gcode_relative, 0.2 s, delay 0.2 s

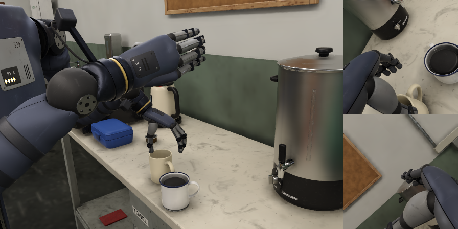R 513 -69 482, 2 100 1, 96 -2 29, 96, tips 15 -12 123, 21 106 124, 4 106 125, -13 107 122, -28 104 102. L 430 219 137, 4 -3 -100, -100 -4 -4, 80, tips 15 0 124, 21 -94 125, 4 -95 126, -12 -95 122, -27 -96 107. Camera 633 -652 531, -19 93 -30, 98 18 -6

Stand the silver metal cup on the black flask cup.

T2 G91 G1 X-12.3 Y29.9 Z0.2 A-0.9 B-0.7 C8.2 S79.8
